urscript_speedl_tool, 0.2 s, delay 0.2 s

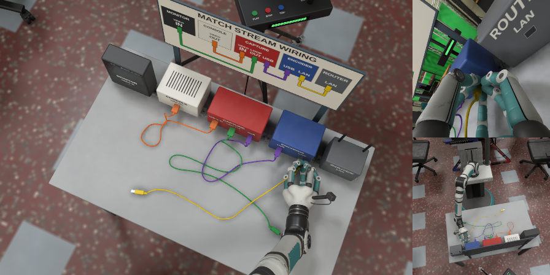R 305 1355 330, 19 24 95, -35 92 -17, 10, tips 0 -14 142, 11 -4 140, 5 8 141, -7 15 143, -13 -9 143. Base. Camera 1403, 0 95 30, 100 0 0

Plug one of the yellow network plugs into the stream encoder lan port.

speedl(in_tool([0.000, 0.000, 0.000, 0.00, 0.00, 0.00]), a=5)
rq_move(239)
set_thumb([0.000, -0.059, 0.038])
set_index([0.083, -0.026, 0.048])
set_middle([0.048, 0.064, 0.050])
set_ring([-0.050, 0.068, 0.054])
set_little([-0.085, -0.024, 0.056])
set_base([0.000, 0.000, 0.00])
